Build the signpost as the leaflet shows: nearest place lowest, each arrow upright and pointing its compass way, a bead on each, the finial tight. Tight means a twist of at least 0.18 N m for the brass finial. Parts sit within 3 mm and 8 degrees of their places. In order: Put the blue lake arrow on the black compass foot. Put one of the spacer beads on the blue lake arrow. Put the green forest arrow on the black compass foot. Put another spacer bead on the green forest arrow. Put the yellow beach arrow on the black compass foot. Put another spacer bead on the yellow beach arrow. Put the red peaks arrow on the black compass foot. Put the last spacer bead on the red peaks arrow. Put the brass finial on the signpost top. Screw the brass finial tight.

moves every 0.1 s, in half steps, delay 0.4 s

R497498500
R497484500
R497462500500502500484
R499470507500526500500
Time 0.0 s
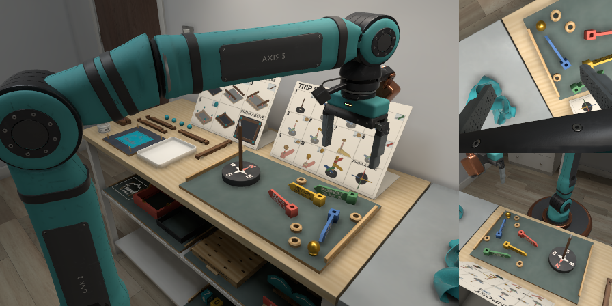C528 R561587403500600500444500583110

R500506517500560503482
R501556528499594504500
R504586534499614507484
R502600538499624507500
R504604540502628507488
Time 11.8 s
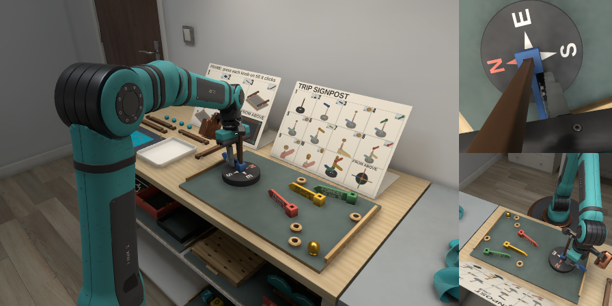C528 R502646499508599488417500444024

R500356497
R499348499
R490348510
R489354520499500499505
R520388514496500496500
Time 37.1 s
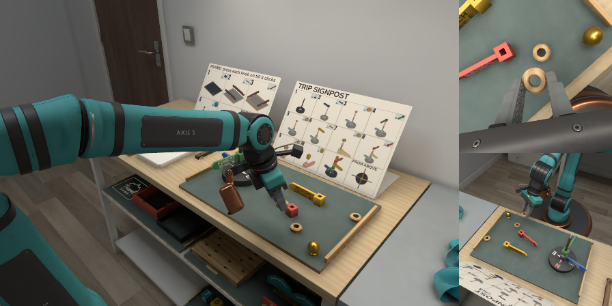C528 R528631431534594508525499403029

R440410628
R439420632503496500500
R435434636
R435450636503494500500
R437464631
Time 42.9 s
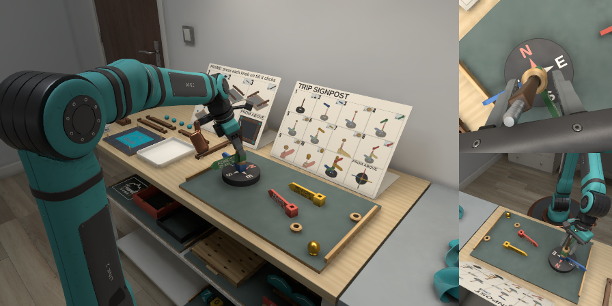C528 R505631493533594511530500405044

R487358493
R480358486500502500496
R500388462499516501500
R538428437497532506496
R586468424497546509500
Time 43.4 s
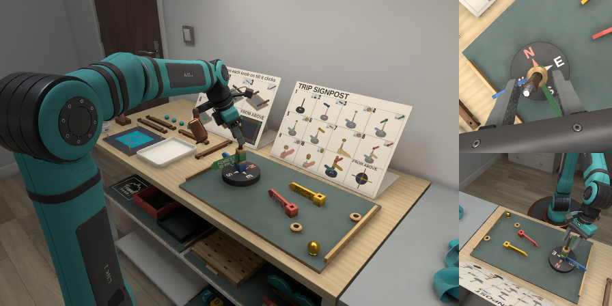C528 R505615493533594511530500405044

R618492427499552510496
R637508431499554510500
R642518431500554508497
R634540431500556508500
R625562434502560510500
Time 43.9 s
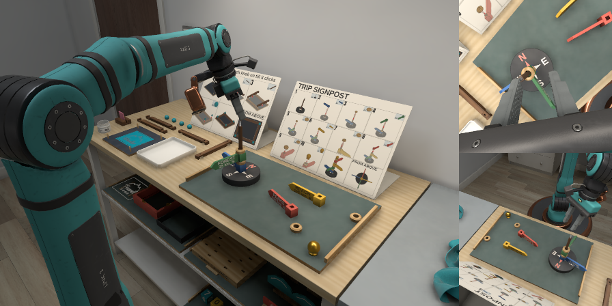C528 R511596483531595504512500401032

R607590442502560510500
R592612449503560508497
R569630456503556508500
R557638460504554507500
R547636465504548507500
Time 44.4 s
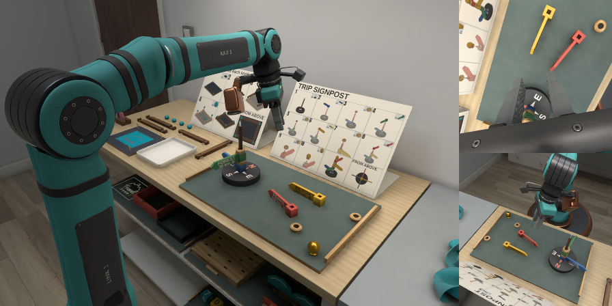C528 R540604469522597493470500404029

R542622471506544505500
R532596478504534504500
R522568482504524501500
R511536491503512500500
hold
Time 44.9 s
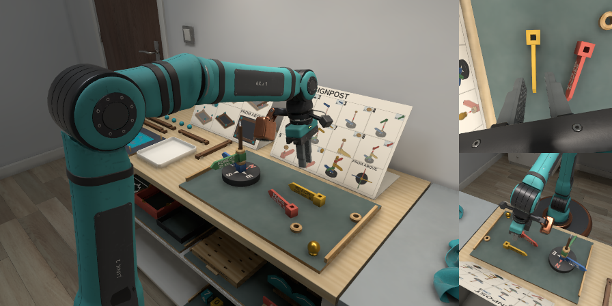C528 R555632461512599489435500424026

R501500499500502500500
hold
R499498499
R499500499
R499514499
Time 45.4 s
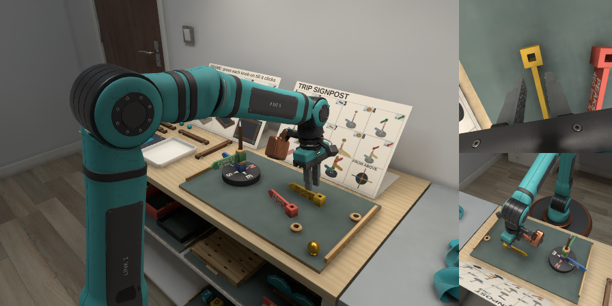C528 R559644458509599490425500434026

R499532499
R499544499
R499542499
R499526499
hold
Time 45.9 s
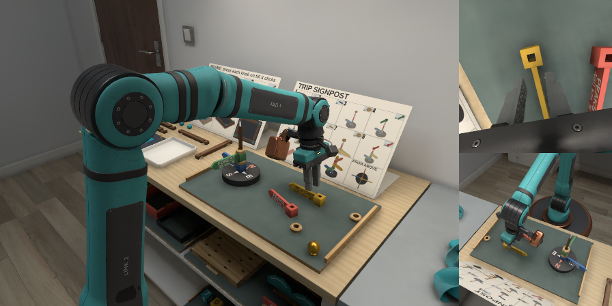C528 R559646458509599489424500435026

R499500499
hold
hold
hold
R499498499
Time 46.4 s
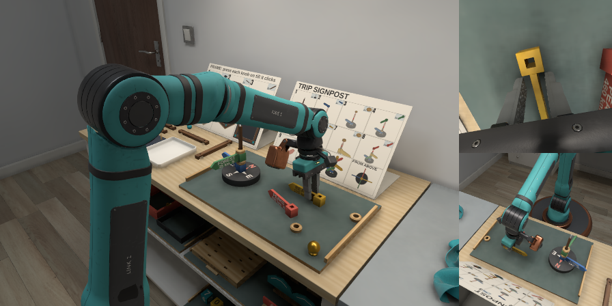C528 R559652458509599489424500434026

R497498500
hold
hold
hold
R499498499500500500474
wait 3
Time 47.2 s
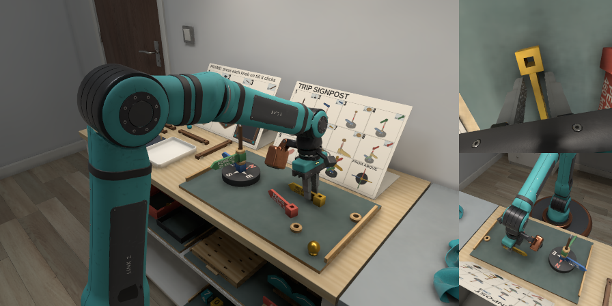C528 R558653458509599489424500434026

R499494499
R499472499500502500500
R494448500501508499500
R479424508501538499500
R461414515500572500500
R444410521500604500500
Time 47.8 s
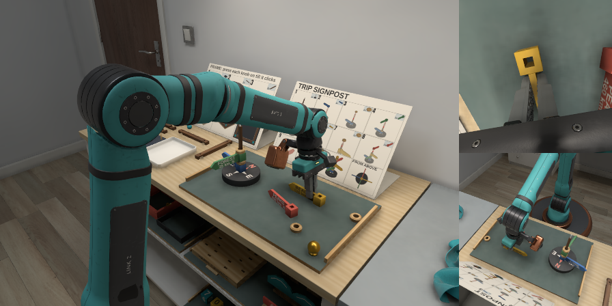C528 R558652458509599489424500435007

R436410524500620500500
R431410526500628500500
R430410527501630501500
R431410529501630501500
R431410529501630501500
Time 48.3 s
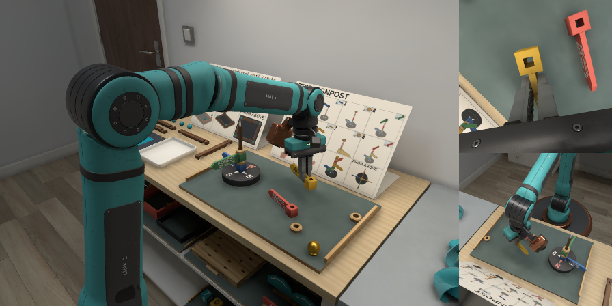C528 R550634462503599486401501483007

R430412530500630500500
R430414533499630501500
R430420533499628501500
R430428533501626501500
R429438535501624501500
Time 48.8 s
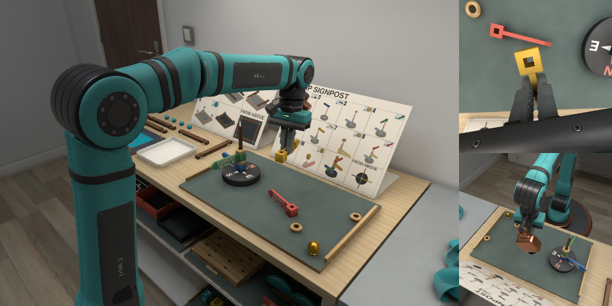C528 R537617468491599490424500565007

R427450536500622500500
R427462536500618500500
R426476537500614500500
R429486535501606501500
R441494527501586501500
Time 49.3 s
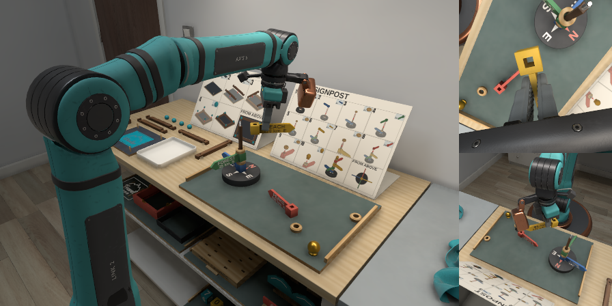C528 R520601476486599503519500598007

R458498518501560501500
R476500511500532500500
hold
R496498499500504500500
hold
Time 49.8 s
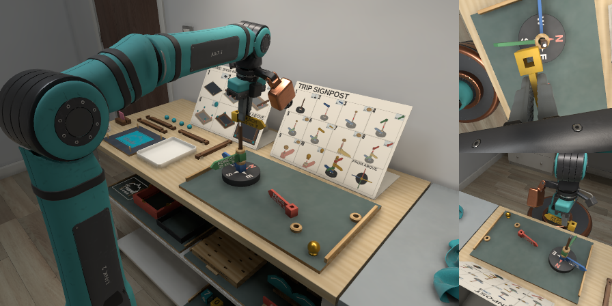C528 R507598483492599511580500560007

hold
R511496505
R522498515
R526504519
R520510514
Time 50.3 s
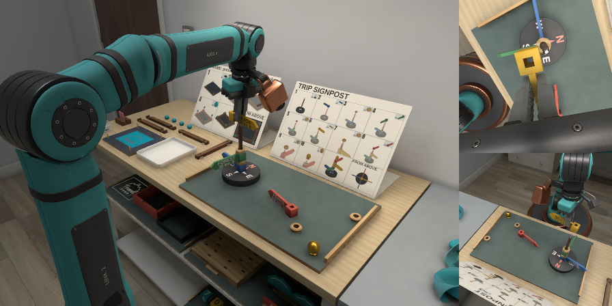C528 R505598484492599512583500555007

R510520507
R504526501
R501528499
R500526497
R498522496
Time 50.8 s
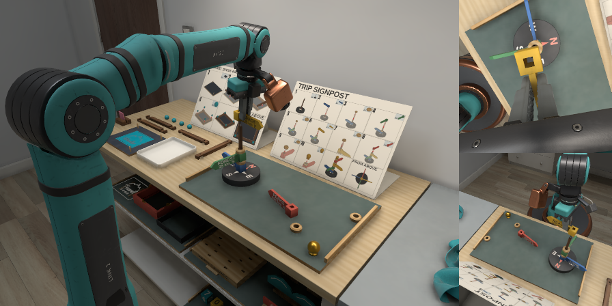C528 R509600487492599511583500555007

R497518497
R499512499
hold
R500498497
hold
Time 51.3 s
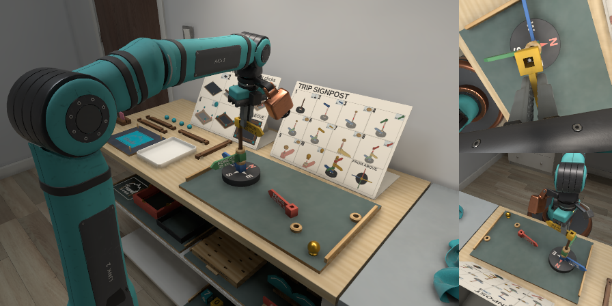C528 R510606487492599512583500555007

hold
hold
R499512499
R499528499
R499548499
R500558497
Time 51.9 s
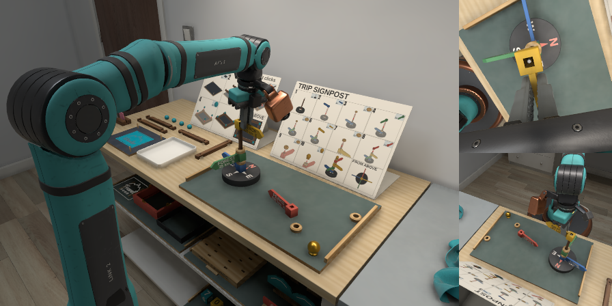C528 R510607487492599512583500555007

R500564497
R500564497
R500554497
R498540496
R499520499
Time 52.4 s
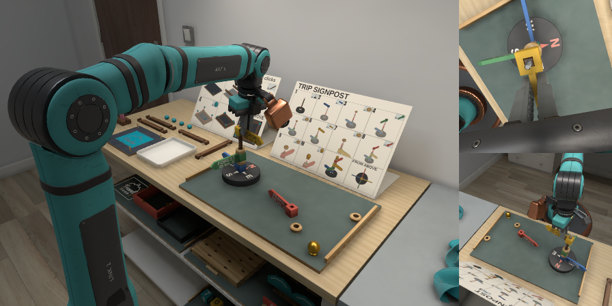C528 R510615487492599512583500555007

hold
hold
hold
R500498497500498500517
hold
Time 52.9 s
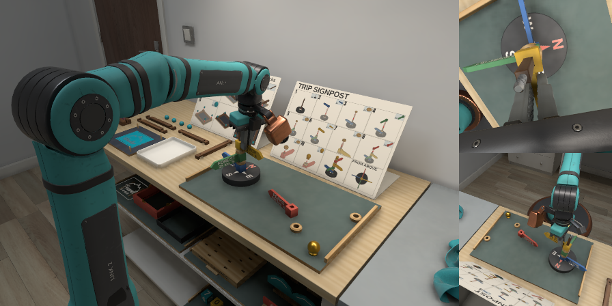C528 R510625487492599512583500555007

hold
hold
R499494499
R500474497
R503456491500500500504
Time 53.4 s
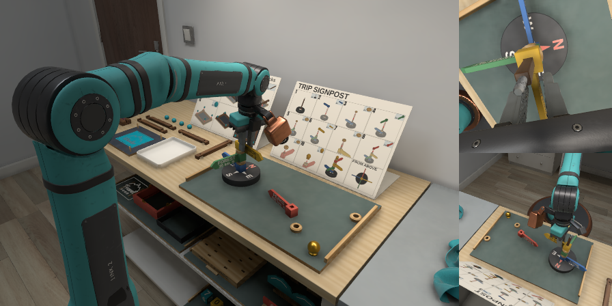C528 R510625487492599511583500556024

R517446458
R537452423500502500509
R555464387
R564478371500502500513
R565498364
R565520364
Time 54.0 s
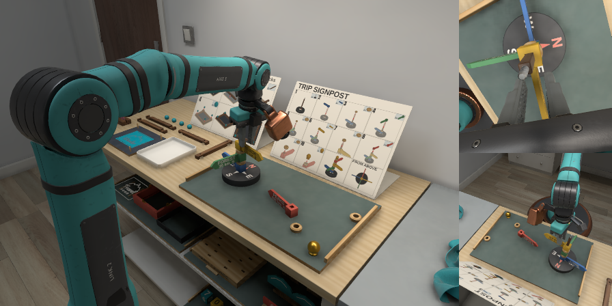C528 R511619484492599511583500556024

R563544369
R562564377500502500505
R558580384
R555590390
R549594398
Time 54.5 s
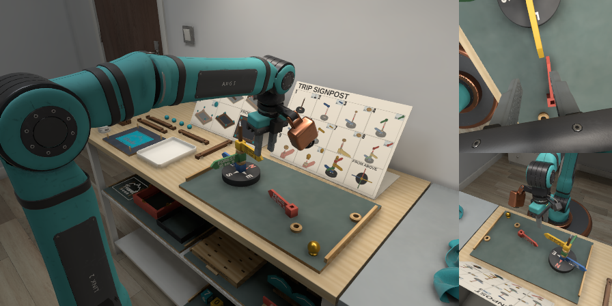C528 R525617457492599512583500555037

R546590408
R535572425
R524550446497500497503
R512528470
hold
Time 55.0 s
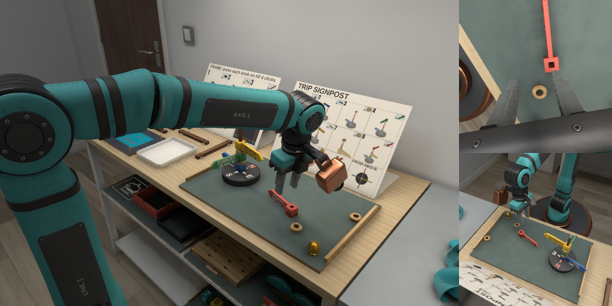C528 R537635433491599513584500554042

hold
hold
R499498499
hold
hold
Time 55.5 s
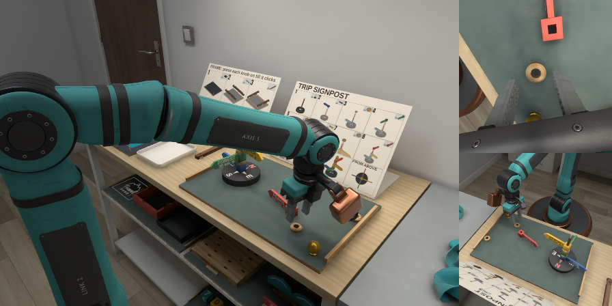C528 R541644424492599512584500554045

R499520499
R499542499
R499556499
R500552500
R499532499
hold
R497500500
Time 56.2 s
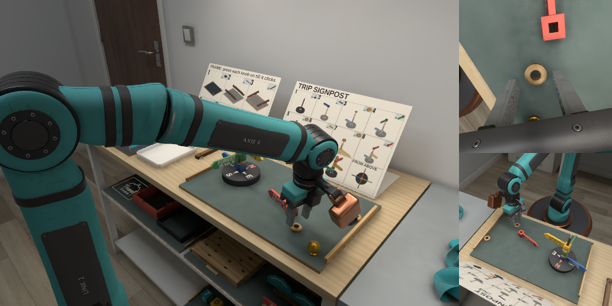C528 R541650424492599512584500554045

R497498500
hold
R499498499500502500475
hold
hold
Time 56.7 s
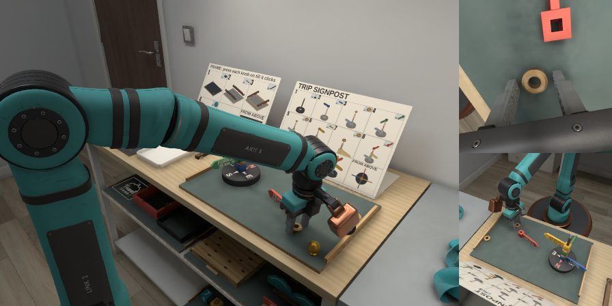C528 R541654424492599512584500554045

hold
R500494500
R499474501
R496450507
R480424536
R462414569
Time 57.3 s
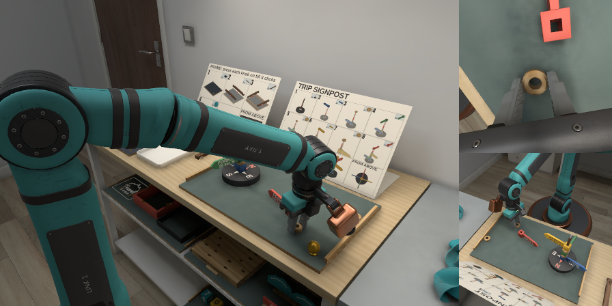C528 R541654424492599512584500554031

R446410601
R440410616
R437408622
R436408623
R436408623
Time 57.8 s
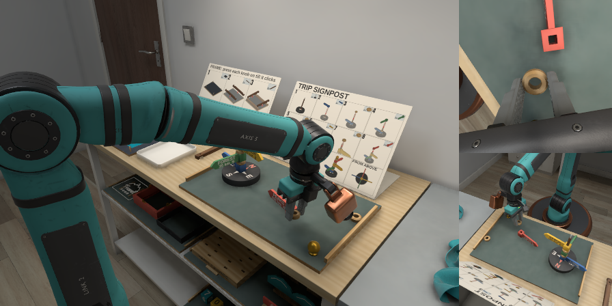C528 R538642431493599511584500554031

R436410623
R436410623503502503500
R437410622
R438414618
R442420608501500501500
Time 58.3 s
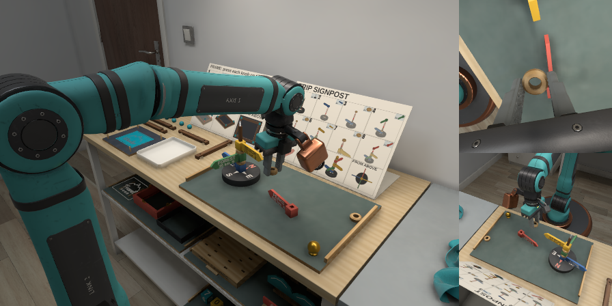C528 R525622458493599511584500554031

R453436588
R464450565
R480472536
R491486516
hold
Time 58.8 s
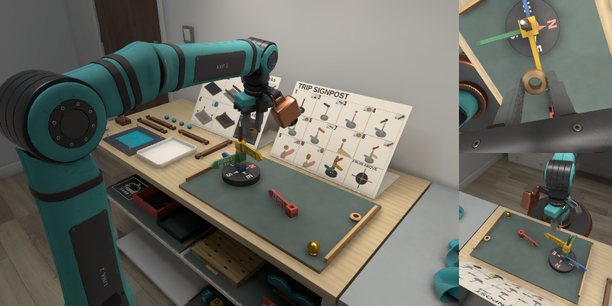C528 R512604483493599511585500553031

hold
hold
R493500507
R488502516
R485506522
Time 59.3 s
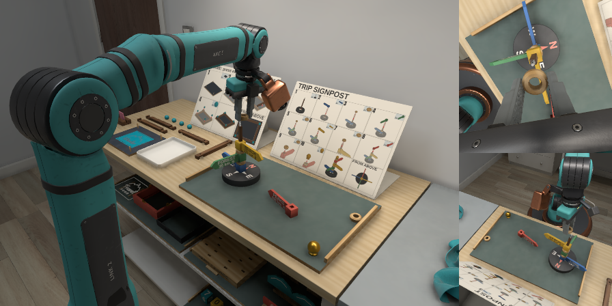C528 R508600490492599512585500553031

R488512516
R492520509
R496528502
R499528499
R500526497
R500522497
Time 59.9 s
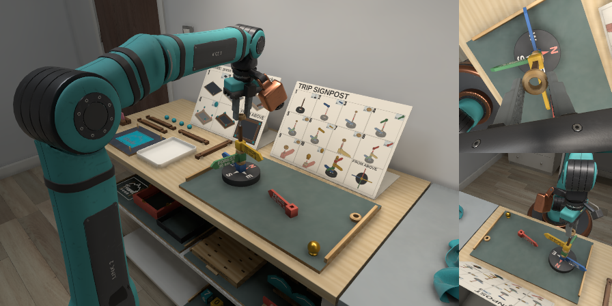C528 R506601493492599512585500553031

R500518497
R500512497
hold
hold
hold
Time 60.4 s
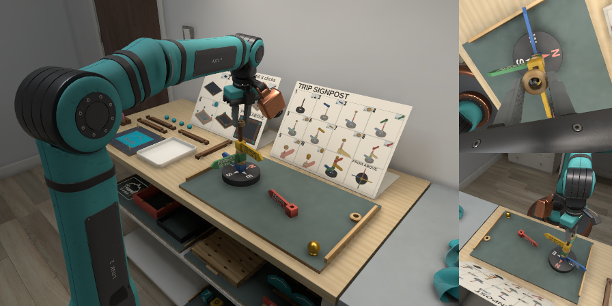C528 R506607493492599512585500553031

R499510499
R499524499
R499542499
R500550497
R500548497
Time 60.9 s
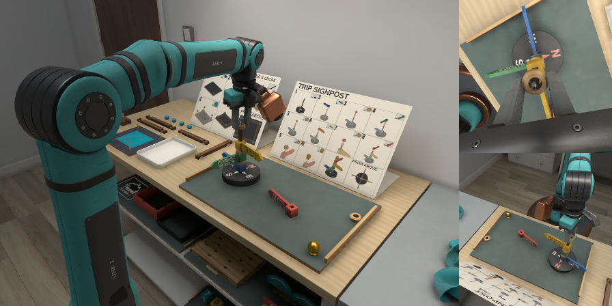C528 R506609493492599512585500553031

R500536497
R500520497
hold
hold
hold
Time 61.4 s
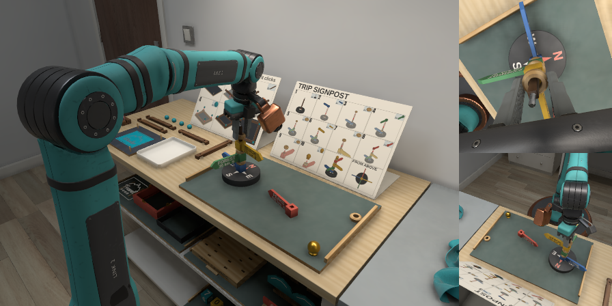C528 R506619493492599512585500553031

R499498499500500500513
hold
hold
hold
R498484496
R500462494
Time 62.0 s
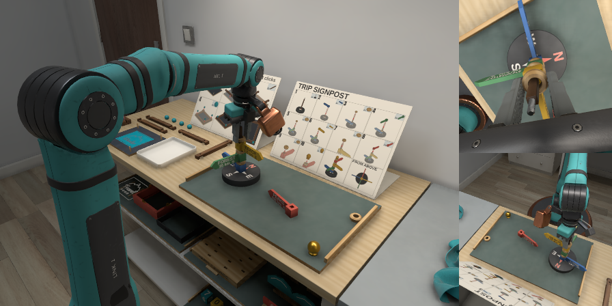C528 R506620493492599512585500553043

R513462477501502499500
R537490444
R558528409500504500500
R572552389500504500500
R576562382500506500497
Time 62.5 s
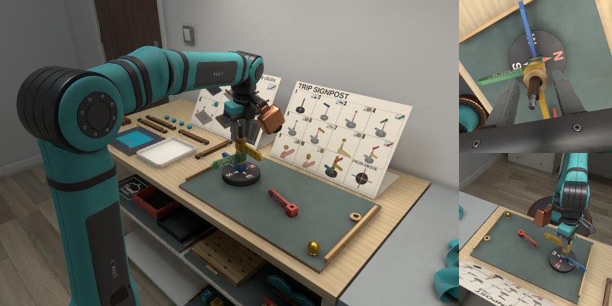C528 R506616493493599512585500553044

R579568379
R579570379499504499500
R579568379499504499500
R575566383499506499500
R572562389
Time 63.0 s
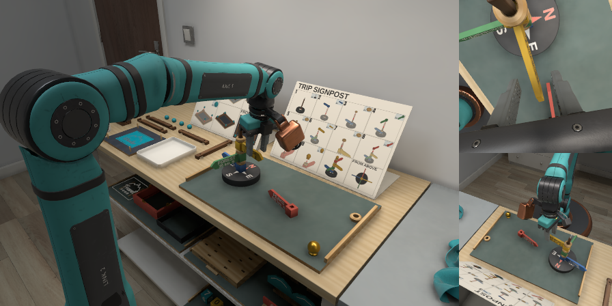C528 R519625474493599513586500550041

R561554403499504499500
R549542425
R531528452
R515514476
hold
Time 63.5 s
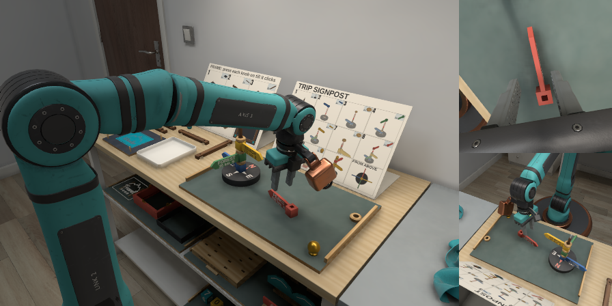C528 R537640447493599513588500547041

hold
hold
R499512499
R499528499
R497538500
R497536500
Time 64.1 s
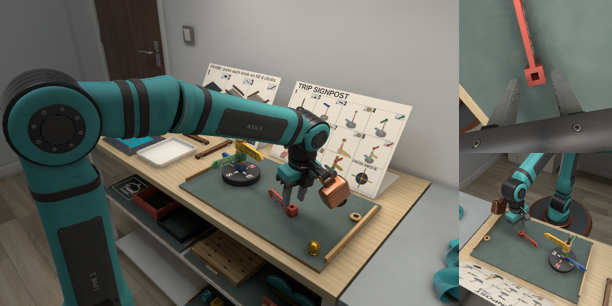C528 R541644441493599513588500547041

R497524500
hold
hold
hold
R499498499500500500473
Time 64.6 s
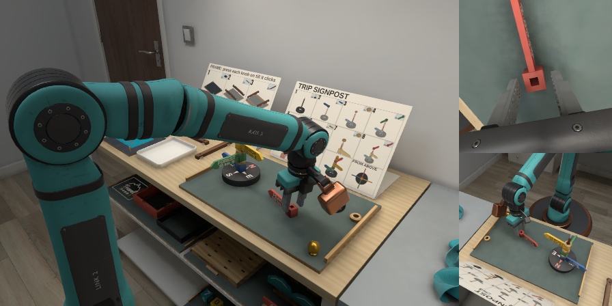C528 R541651441493599512588500547041

hold
hold
hold
R499494499
R499474499
R497450500500492500500
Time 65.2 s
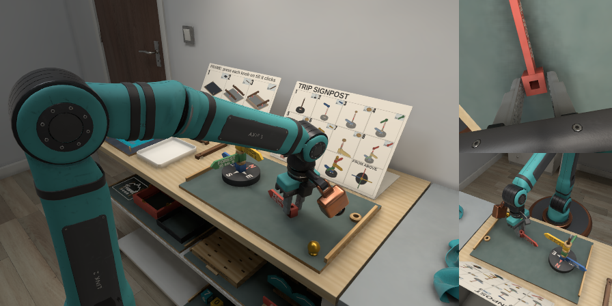C528 R541651441493599512588500547026

R489428509500462500500
R479420519500426500500
R471418528500396500500
R468418531500378500500
R467420532500370500500
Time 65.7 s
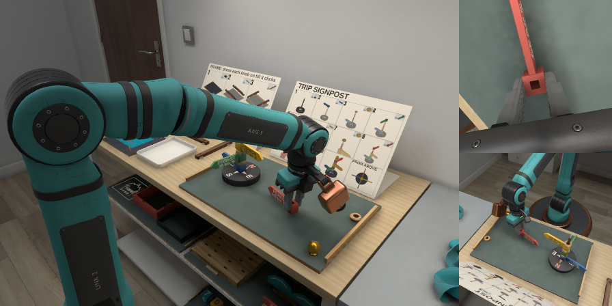C528 R540645441492599512585500552026

R467420532501368501500
R467420532501368501500
R470418532501368501500
R471418531500368500500
R471420533500368500500
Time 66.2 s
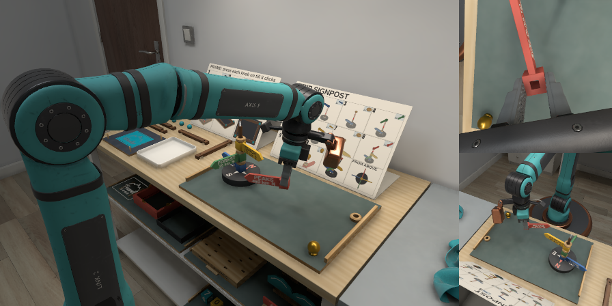C528 R534628448487599501513500599026

R470424535500368500500
R468430536500368503500
R467436541499368501500
R466442545499368501500
R463452548500368500500
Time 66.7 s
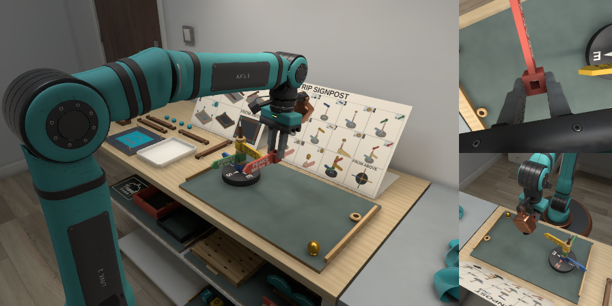C528 R528611455492599489423501564026

R462458552501368501500
R458468556501368501500
R456472561500368500500
R451482564500368500500
R448488567500368500500
